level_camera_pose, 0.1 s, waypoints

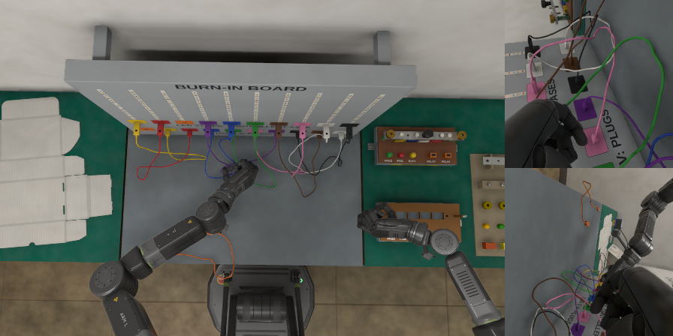R 355 1113 23, -33 59 74, -91 0 -41, 16, tips 17 25 106, 17 69 108, 7 44 74, -10 40 66, -21 39 60. L -37 1164 164, -18 58 79, -97 2 -23, 16, tips 17 -25 107, 17 -69 107, 6 -43 74, -10 -40 66, -21 -39 60. Base. Camera 1275, 1 99 13, 100 -1 0
R589778256467559574409500459016t500500500i500500500m500500500r500500500l500500500 L491791291482558579403502477016t500500500i500500500m500500500r500500500l500500500 B500500500

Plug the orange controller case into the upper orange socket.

Rl501500501 L490788276457558569416501446017
